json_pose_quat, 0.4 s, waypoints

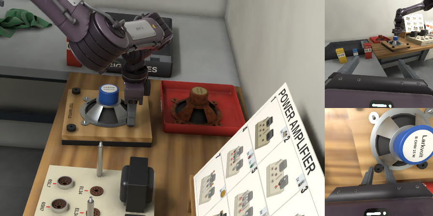R 437 -289 61, -1 0 -100, 68 73 0, 30. L 408 350 162, 38 -91 -15, -93 -37 -8, 110. Base. Camera -425 -1094 840, 66 53 -53, 67 -73 10
{"right": {"position": [0.437, -0.289, 0.061], "rotation": [0.003, -0.365, -0.931, 0.001], "gripper": 0.030}, "left": {"position": [0.408, 0.350, 0.162], "rotation": [0.338, 0.612, -0.449, 0.556], "gripper": 0.110}, "base": [0.000, 0.000, 0.000]}

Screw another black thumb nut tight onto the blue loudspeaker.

{"right": {"position": [0.437, -0.289, 0.062], "rotation": [0.002, 0.046, -0.999, -0.001]}}
